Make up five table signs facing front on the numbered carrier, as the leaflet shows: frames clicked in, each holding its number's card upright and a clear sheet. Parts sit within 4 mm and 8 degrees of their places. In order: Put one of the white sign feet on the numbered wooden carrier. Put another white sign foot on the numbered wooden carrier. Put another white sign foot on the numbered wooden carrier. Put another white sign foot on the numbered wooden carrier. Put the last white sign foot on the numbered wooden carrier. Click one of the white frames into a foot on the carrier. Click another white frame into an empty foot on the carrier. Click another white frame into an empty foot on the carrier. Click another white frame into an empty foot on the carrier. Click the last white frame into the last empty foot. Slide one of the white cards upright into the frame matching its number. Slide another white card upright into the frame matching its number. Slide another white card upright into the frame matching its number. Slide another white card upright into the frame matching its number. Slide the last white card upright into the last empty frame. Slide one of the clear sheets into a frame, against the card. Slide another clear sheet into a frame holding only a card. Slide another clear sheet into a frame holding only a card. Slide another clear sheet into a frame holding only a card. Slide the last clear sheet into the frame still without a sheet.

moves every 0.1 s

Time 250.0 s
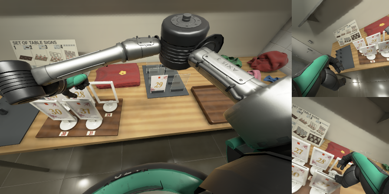C550 R436576321484597518507483598022t515528624i524565626m506565625r490540565l479539559e522527313 L371527252501600499547499412022t515472624i524435625m506435625r490460566l479461560e389537171 E483548

R548503531500497497500e550499519
R550505533501497497500e553502516
R549507532501497497500
R549508531501498497500
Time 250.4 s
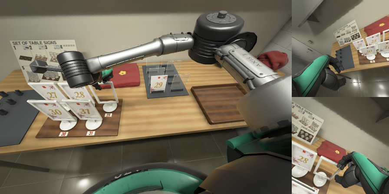C550 R456578334486597519502482598022t515528624i524565626m506565625r490540566l479539559e542527319 L371527252501600499547499412022t515472624i524435625m506435625r490460566l479461560e389537171 E483548

R549509531500498497500
R549509531500498497500
R549509531500498497500
R549510531501498497500
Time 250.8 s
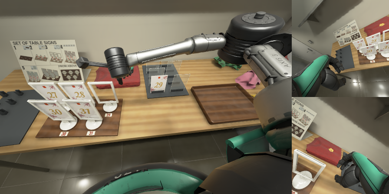C550 R476582346490598518499482598022t515528624i524565626m506565625r490540566l479539559e563527319 L371527252501600499547499412022t515472624i524435625m506435625r490460566l479461560e389537171 E483548

R548510531501497497500
R548511531501497497500
R548511531501498497500
R549512531500498497500
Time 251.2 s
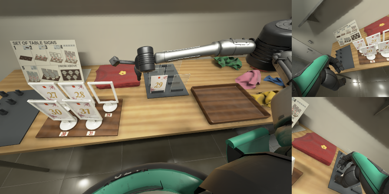C550 R495587359493598519494480598022t515528624i524565626m506565625r490540566l479539559e582529314 L371527252501600499547499412022t515472624i524435625m506435625r490460566l479461560e389537171 E483548

R549511531500498497500
R549511531501498497500
R547511530501497497500
R543511528501497497500
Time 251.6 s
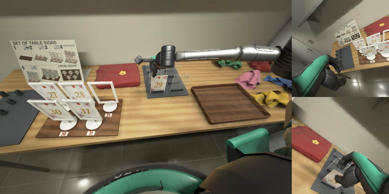C550 R514592371496598519490481598022t515528624i524565626m506565625r490540566l479539559e596531307 L371527252501600499547499412022t515472624i524435625m506435625r490460566l479461560e389537171 E483548

R534508522
R524505515
R512502508
hold
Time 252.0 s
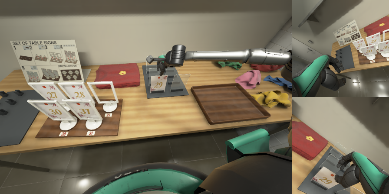C550 R523594377497598519489480597022t515528624i524565626m506565625r490540566l479539559e601532303 L371527252500600499547499412022t515472624i524435625m506435625r490460566l479461560e389537171 E483548

hold
hold
R500500500
hold
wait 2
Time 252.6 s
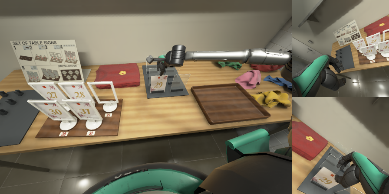C550 R523594377497598520489480597022t515528624i524565626m506565625r490540566l479539559e601532303 L371527252500600499547499412022t515472624i524435625m506435625r490460566l479461560e389537171 E483548

R499509500500500499500e498499502
R499519501500501499500t500503500i500497500m500498500e494502505
R499523501t500505500i500495500m500495500
R500520501t500505500i500494500
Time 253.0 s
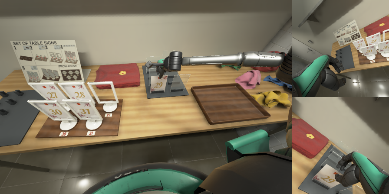C550 R523601377498598520490480597015t515532624i524562626m506562625r490540566l479539559e599533304 L371528252500600499547499412022t515472624i524435625m506435625r490460566l479461560e389537171 E483548

R500512500t500505500i500494500m500495500
Rt500505500i500494500m500495500
Rt500505500i500494500m500495500
Rt500505500i500494500m500495500
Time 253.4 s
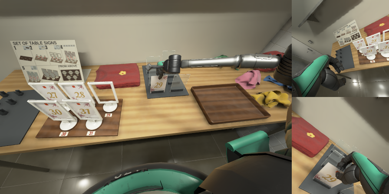C550 R523603377498598520489480597003t515538625i524554626m506556625r490540566l479539559e599534305 L371528252500600499547499412022t515472624i524435625m506435625r490460566l479461560e389538171 E483548

R500500500t500505500i500495500m500495500
Rt500505500m500495500
Rt502518492i497489495m499493495r500500499l500500499
Rt505534481i495481490m499486490r500500497l500500497
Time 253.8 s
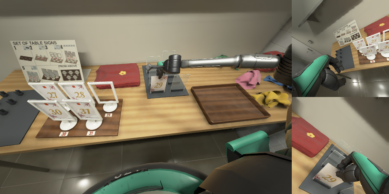C550 R523603377498598520490480597000t515541624i524551626m506552625r490540565l478539559e599534305 L371528252500600499547499412022t515472624i524435625m506435625r490460566l479461560e389538171 E483548

Rt507543470i493477486m498480486l501500497
Rt507541473m500481488r500500497
Ri494475486m500480487r500500497l501501498
Ri493476487l500501498
Rr500500497l500500498
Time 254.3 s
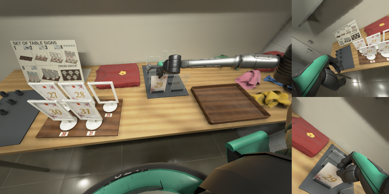C550 R523603377498598520490480597000t515543623i524552625m506552624r490540561l479540555e599534305 L371528252500600499547499412022t515472624i524435625m506435625r490460566l479461560e389538171 E483548

R500498500l500500498
R500488500r500501497l500501498
R500476500
R496464498
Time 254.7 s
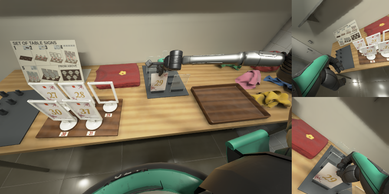C550 R523597377498598520490480597000t515543623i524551625m506552624r490541558l479541552e600533304 L371528252500600499547499412022t515472624i524435625m506435625r490460566l479461560e389537171 E483548

R490459495r499501498l500501498
R478457491500500499500
R467459487500501498500
R459462485500502498500e472480517
